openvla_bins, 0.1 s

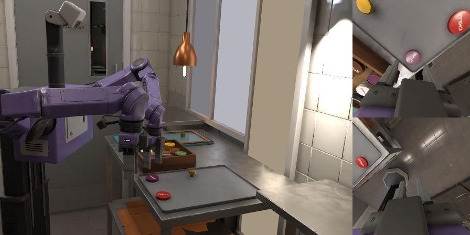R -128 154 934, -4 97 22, -9 22 -97, 32. L -96 185 1348, -4 97 23, -54 17 -83, 66. Base. Camera 561, 4 -97 -22

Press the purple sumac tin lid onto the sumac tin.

128 128 128 128 128 128 87 127 138 129 128 128 128 179 128 128 128
